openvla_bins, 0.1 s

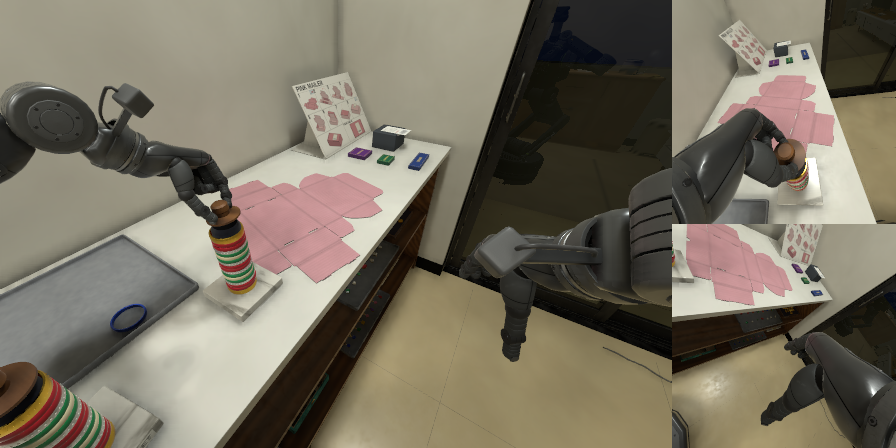R 193 103 347, 0 80 60, 0 -60 80, 96, tips 15 -12 123, 21 106 124, 4 106 125, -13 107 122, -28 104 102. L -198 -29 467, 41 78 46, -23 58 -78, 20, tips 14 -20 125, 15 -63 125, 7 -45 62, -10 -43 56, -22 -42 51. Base. Camera 1267, 0 -80 -60

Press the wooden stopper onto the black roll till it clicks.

128 128 128 128 128 128 255 128 128 128 128 128 128 128 128 128 128 128 128 128 128 128 128 130 129 128 128 128 12 128 127 128 128 130 128 128 128 128 128 128 128 128 128 128 128 128 128
